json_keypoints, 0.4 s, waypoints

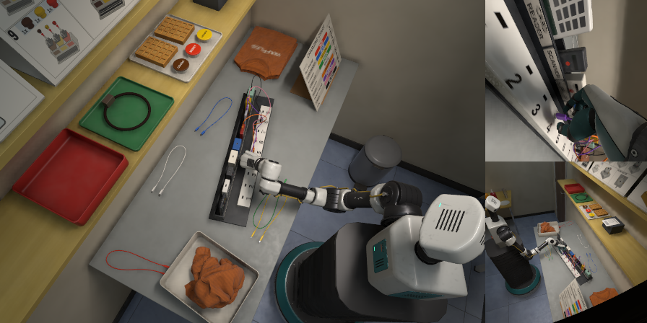R 514 -441 66, -8 -63 -77, 100 -6 -5, 13, tips 15 27 124, 15 66 125, 6 44 74, -10 40 66, -22 39 60. Base. Camera 495 220 1352, 4 -45 -89, -99 -12 2
{"arm": {"points": [523.6, -366.0, 159.0, 498.0, -440.4, 67.0, 530.6, -442.6, 65.4], "thumb": [14.7, 27.2, 124.3], "index": [15.2, 65.9, 125.3], "middle": [6.4, 43.8, 74.2], "ring": [-9.6, 39.9, 66.4], "little": [-21.6, 39.1, 59.9]}, "base": [0.0, 0.0, 0.000]}

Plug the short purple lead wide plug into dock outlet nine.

{"arm": {"points": [523.1, -365.2, 159.1, 502.8, -440.0, 66.8, 525.0, -441.4, 65.7], "thumb": [14.8, 35.0, 124.4], "index": [15.3, 57.7, 125.5], "middle": [6.3, 44.0, 73.5], "ring": [-9.7, 39.9, 66.5], "little": [-21.4, 39.1, 60.0]}}
